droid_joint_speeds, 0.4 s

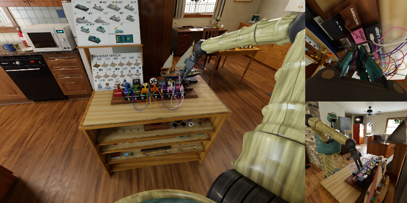R joints 152 54 0 84 -37 -49 -41, 759 -672 165, 31 17 -93, -47 88 1, 11. Torso joints 621. Base. Head -29 39. Camera 125 -43 620, 67 -38 -64, -49 -87 0

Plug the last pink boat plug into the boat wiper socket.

[-0.02, 0.03, -0.02, 0.03, -0.02, 0.08, -0.01, 1.00, 0.000, 0.000, 0.000, 0.000, 0.00, 0.00]
